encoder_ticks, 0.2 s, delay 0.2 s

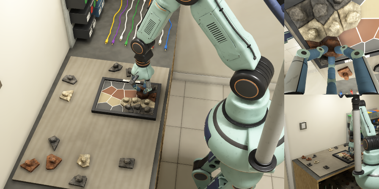R joints 21 33 120 4 23 24, 386 -150 63, -1 0 -100, 66 -75 -1, 17, tips 0 -18 146, 14 8 146, -14 8 147. Torso joints 315. Base. Camera 222 876 1145, 11 -67 -73, -99 -17 1
2283,2422,3413,2093,2313,2326,17,0,-18,146,14,8,146,-14,8,147,315,0,0,2048

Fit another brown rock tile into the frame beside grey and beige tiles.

2278,2435,3398,2076,2324,2336,2,0,-6,140,-1,0,138,4,-3,137,315,0,0,2048
